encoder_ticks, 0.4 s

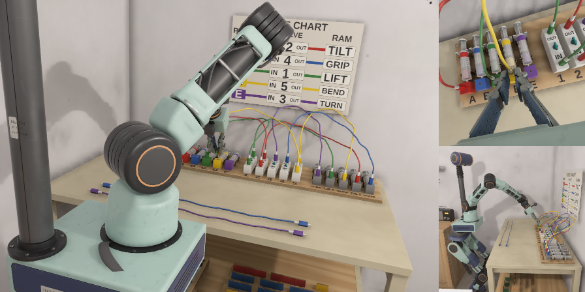R joints -142 -50 -121 105 -92 38 72, 673 38 890, 57 -1 -82, 0 -100 1, 13. Torso joints 296. Camera -521 -281 1295, 92 24 -31, 28 -96 7
430,1483,675,3241,1003,2482,2870,13,296

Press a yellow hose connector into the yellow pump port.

437,1473,682,3251,966,2484,2898,7,296
